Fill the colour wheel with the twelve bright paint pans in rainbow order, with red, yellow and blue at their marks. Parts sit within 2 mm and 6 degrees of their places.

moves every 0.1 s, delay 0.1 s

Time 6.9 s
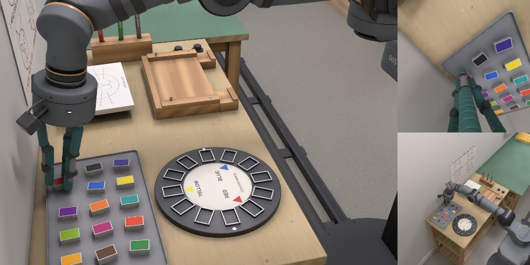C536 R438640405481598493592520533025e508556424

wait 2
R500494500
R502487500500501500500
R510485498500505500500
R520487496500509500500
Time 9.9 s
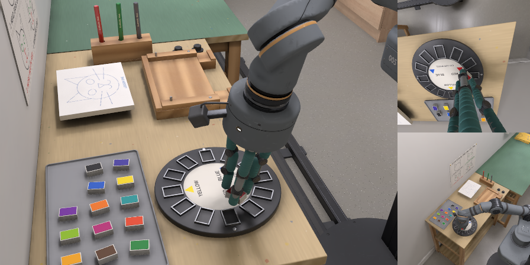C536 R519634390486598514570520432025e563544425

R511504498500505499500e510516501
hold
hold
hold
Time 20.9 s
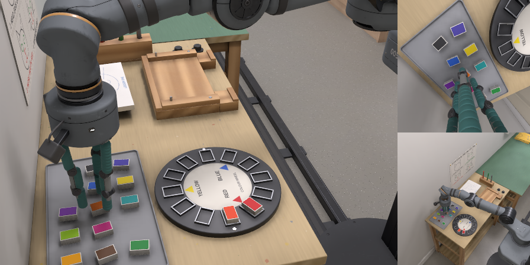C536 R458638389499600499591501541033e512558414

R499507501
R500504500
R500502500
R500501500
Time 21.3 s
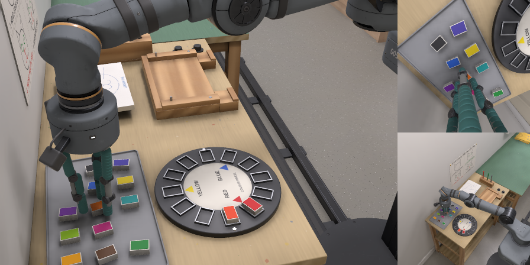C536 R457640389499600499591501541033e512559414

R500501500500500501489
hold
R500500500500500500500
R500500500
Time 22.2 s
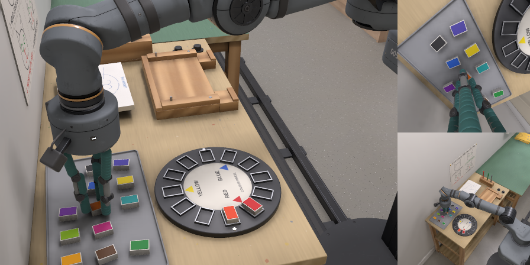C536 R457640389498600499591502541025e512559414

R501487500500499500500
R510485499500494500500
R521486498500488500500
R534489497500481499500e520469513
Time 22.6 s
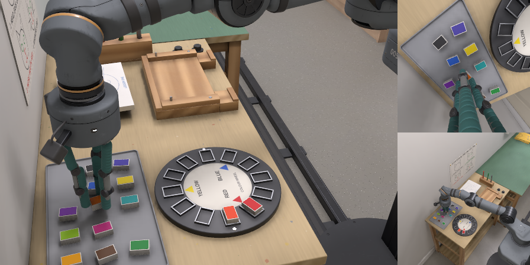C536 R459636389498600499590502544025e513555416

R545492495500476499500
R556496492500472499500
R563498492500470499500
R561501493500471498500
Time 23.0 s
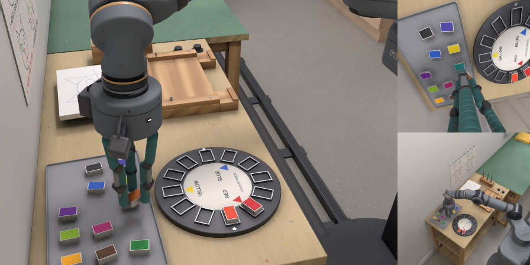C536 R481633387498600499565502576025e530539423

R552504493500474498500
R538506494500480498500
R526506496500486498500
R513504498500493499500e506502500
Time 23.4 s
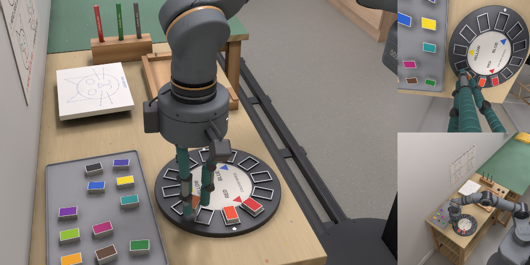C536 R499634384499600498537502593025e539535424

hold
hold
hold
R500504499
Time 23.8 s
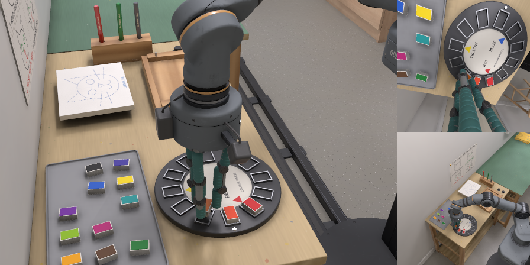C536 R503635384500600498531502595025e541535424

R499507499
R499508499
R499507500
R500505500
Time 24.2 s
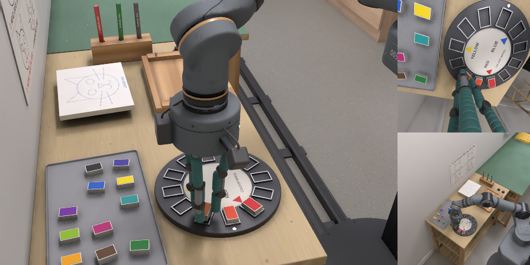C536 R502637384500600498531502595025e540537423

R500503500
hold
R500501500
hold
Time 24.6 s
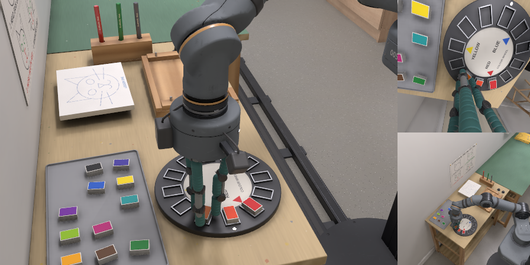C536 R503639384500600498531502595025e540538423

hold
R500500500500500500510
R500500500500500500505
hold
hold
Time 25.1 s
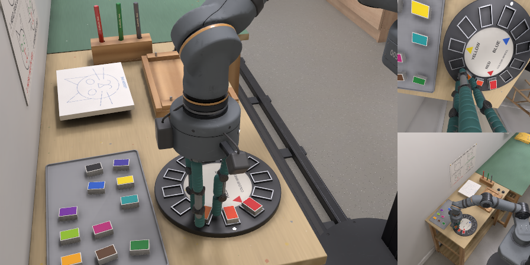C536 R503639384500600498531502595030e540538423

R500496500
R500489500
R496487498500503500504
R488490495499508500500
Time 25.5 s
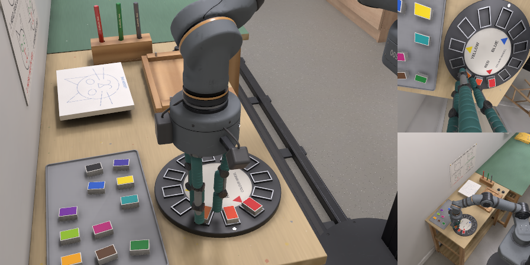C536 R502635383500600498533502594031e540536423

R477494489497513501500
R465496484496520502500
R456497479495524503500
R449499476495526504500
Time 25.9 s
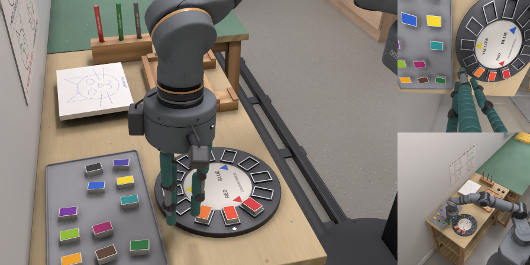C536 R490633378497600494554507584034e535538421

R446500475495527505500
R445500475496527506500
R448501477496526506500
R452503478497525507500e485528471
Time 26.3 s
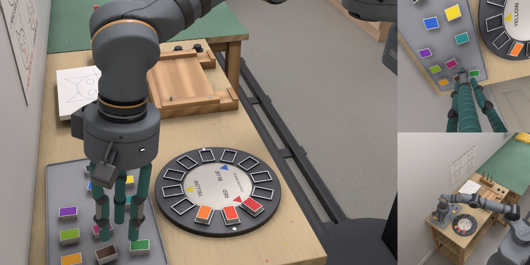C536 R467633368488599491582515556034e524547412

R461506483498521506500e489528472
R473506488499515505500e495523478
R484504493499509504500
R493502497
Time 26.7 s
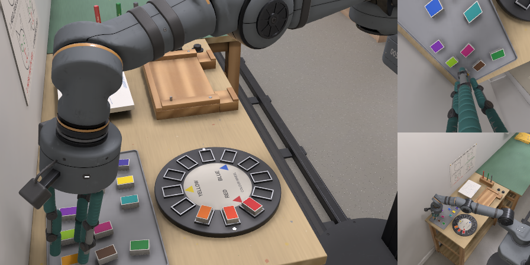C536 R453635361479598493593522530034e518559399

hold
hold
hold
R500505499
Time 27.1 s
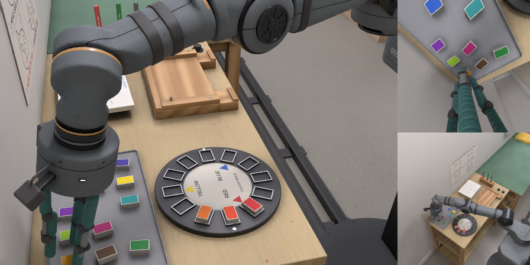C536 R452636361478597493593523530034e518559399

R500510499
R499510499
R499507499
R500504500
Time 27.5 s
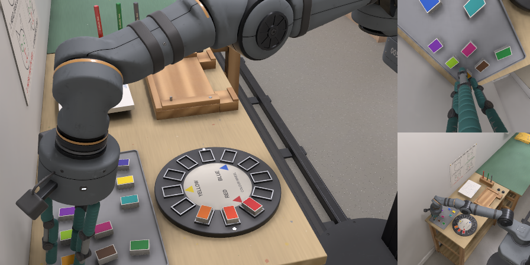C536 R452639361478597493593523530034e518561398

R500502500
hold
R500500500500501500500
R500500500500501500488
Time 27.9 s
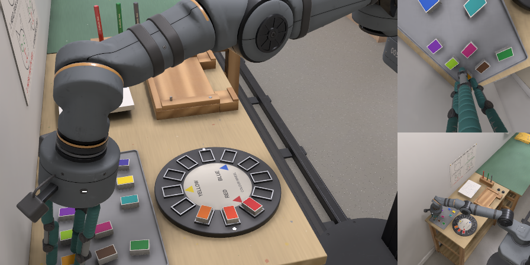C536 R452640361478597493593523529034e518562398

hold
R500501500
hold
hold
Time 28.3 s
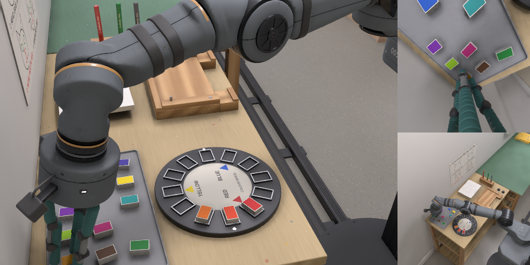C536 R452640361478597493593523529024e518562398

hold
R500494500
R501487500500499500500
R506484505500497500500
R514486511500495500500
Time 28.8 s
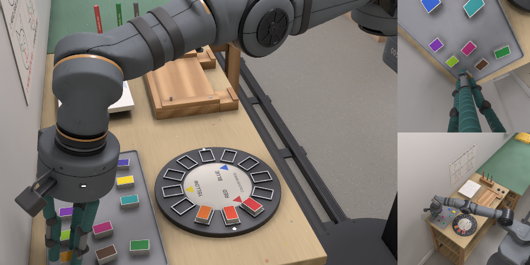C536 R453636361478597493592523531024e518558400

R522489517500493500500e512478530
R529492521500492500500
R536494525500490499500
R541495528500488499500
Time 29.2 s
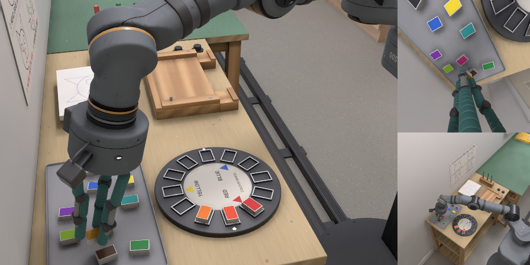C536 R465632370478597490588524542024e526549415

R545499531500488499500
R546501531500488498500
R543503529500488498500
R538505525500489498500
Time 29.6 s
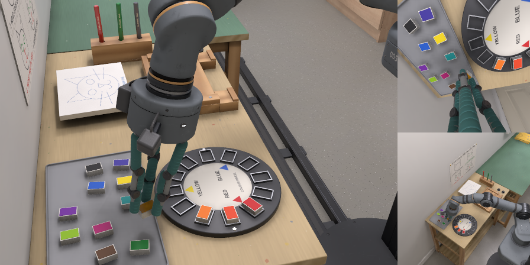C536 R484632383480597486579524557024e541540431

R528506519500491499500
R519506513500494499500
R510505507501497498500
R503502503
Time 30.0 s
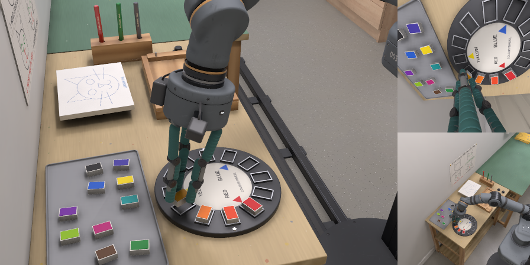C536 R493634390482597484573523564024e548537436

R500501500500499499500
hold
R500500500500500500500
hold
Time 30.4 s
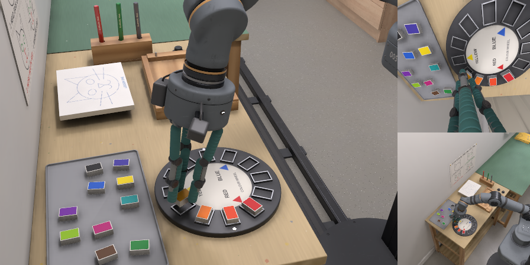C536 R493634390483597484573523565024e547537436

hold
R500503500
R500507500
R500508500
R500507500
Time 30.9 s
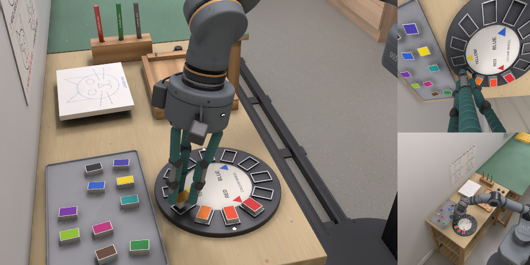C536 R493636390483597485573523565024e547539436

R500506500
R500504500
R500502500
hold
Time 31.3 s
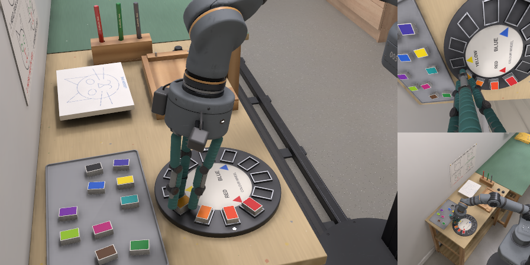C536 R493638390483597484573523565024e547540436

hold
R500500500500500500506
hold
hold
hold
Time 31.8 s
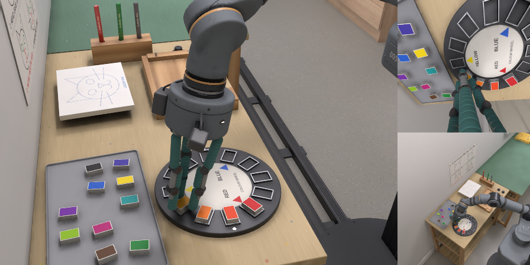C536 R493638390483597484573523565031e547540436

R500498500
R500492500
R498487501500502500503
R491489506502506498500
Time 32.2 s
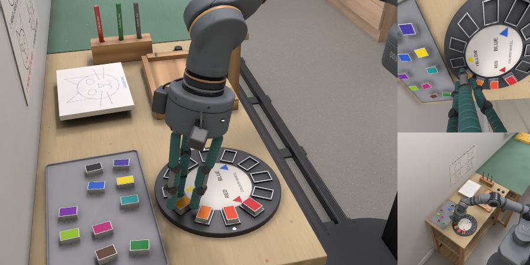C536 R493637390483597484573523565031e547539436

R480494512503511495500
R466497519505517493500
R458500524506521491500
R457504525505522491500
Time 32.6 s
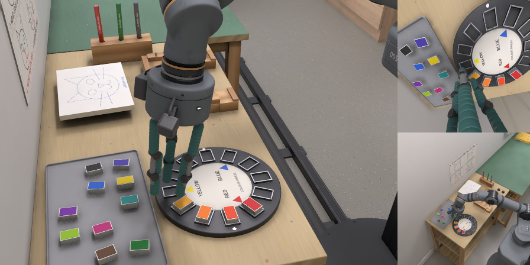C536 R485633395487599491584515552034e538539435

R460506523504520492500e458522493
R471506517503515494500e469522494
R482506511502510497500e479514494
R491503506501505499500e491506498
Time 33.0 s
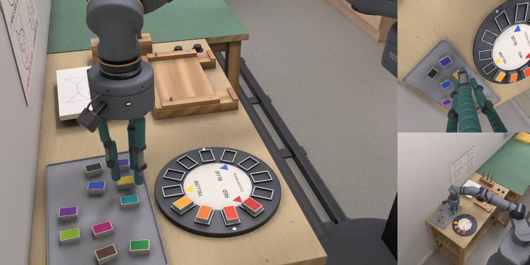C536 R468636404500600499597500525034e519549431

hold
hold
hold
R499505500
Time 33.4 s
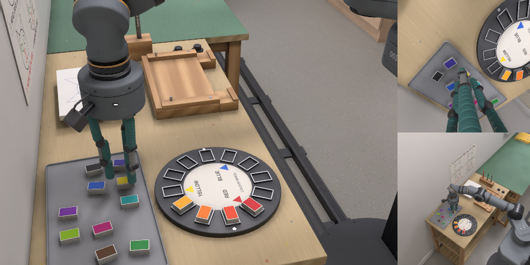C536 R467636405501600500597499523034e518549431

R500510500
R500510500
R500507500
R499504500
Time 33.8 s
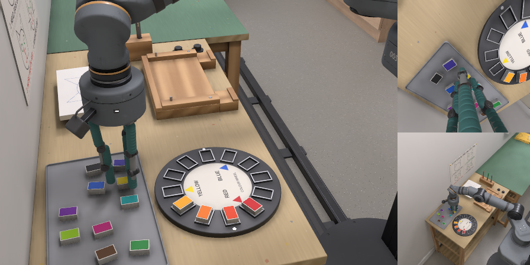C536 R467639406501600500597499523034e518551431

R500502500
R500501500
hold
R500500500500500501488
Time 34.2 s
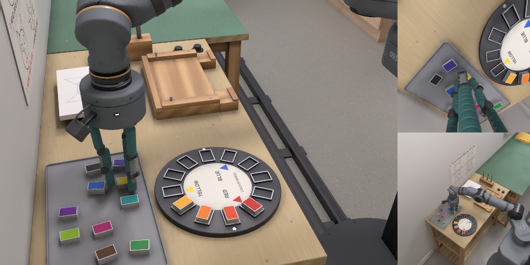C536 R467640406501600500597499523034e518552431

hold
hold
R500501500
hold
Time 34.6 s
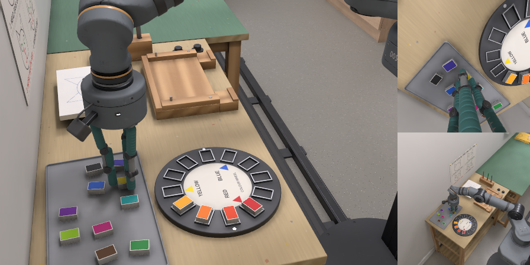C536 R467640406500600500597500523025e518552431

hold
R500501500500500499496
hold
hold
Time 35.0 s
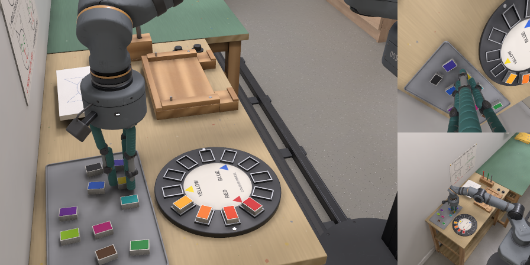C536 R467640406501600500597500523025e518552431

hold
hold
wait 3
R500494500
R504487499
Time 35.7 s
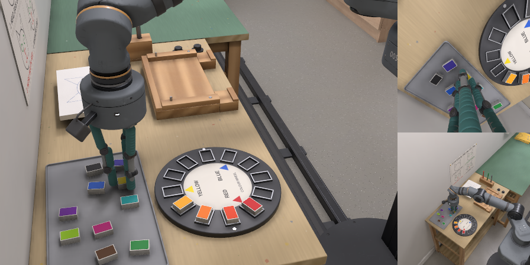C536 R467640405501600500597500523025e518551431

R523484494500501500500
R543486488500502500500e532481505
R550492486500502500500e535486503
R545499488500502499500
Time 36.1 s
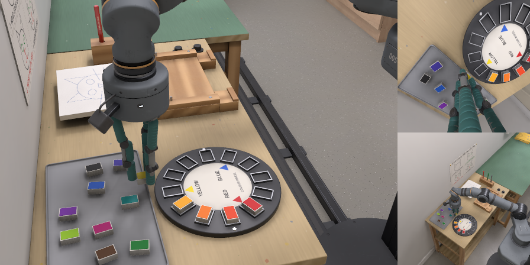C536 R482634401499600500598501521025e530544433

R526501493
R509501497500501499500
R500501500
hold
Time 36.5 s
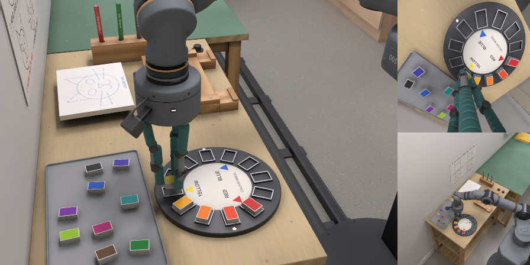C536 R488635399500600500598500519025e534542433

hold
hold
R499504500
R499508500
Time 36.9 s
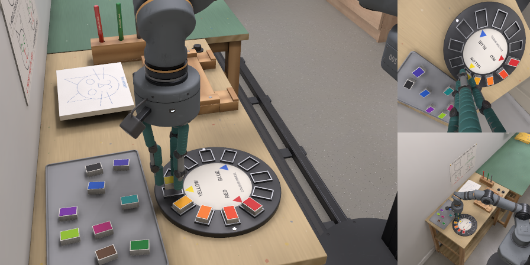C536 R488635399500600500598500519025e534543433

R499509500
R499507500
R500505500
R500503500
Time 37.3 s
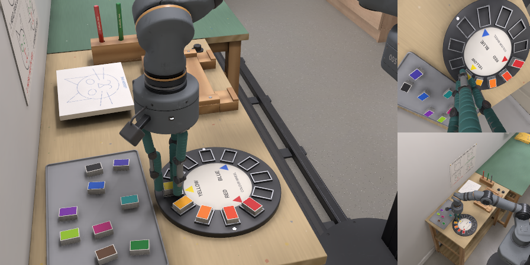C536 R488638399500600500598500519025e533545432

hold
R499501500
hold
hold
R499500500500500500510
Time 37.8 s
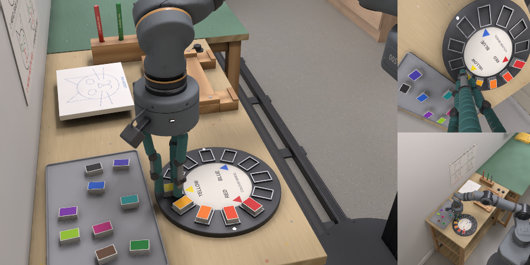C536 R488639399500600500598500519025e533545432

R499500500500500500505
hold
R501500500
R501499500
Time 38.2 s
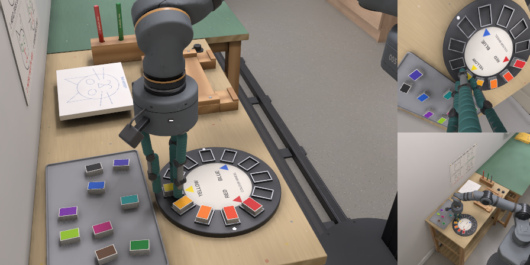C536 R488639399500600500598500519030e533545432

R500493500
R499487499500500500504
R492488495500500502500
R483492488499499503500
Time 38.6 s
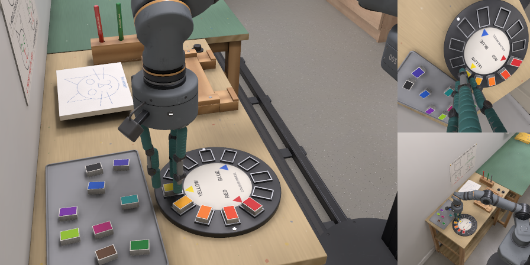C536 R486635399499600500598501519034e533543432

R470495480499498504500
R459497473499497506500
R452499467499497507500
R447500464498497508500
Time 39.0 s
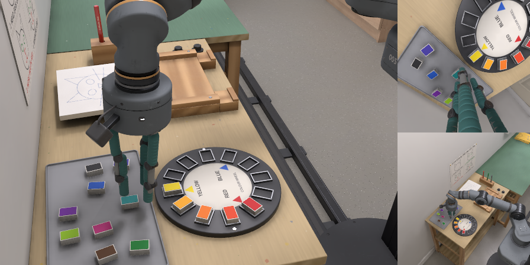C536 R470633388492600498597508523034e524548422

R450503466498497508500
R456505471498497508500e482527469
R467505478498497507500e489525477
R478504486499498505500
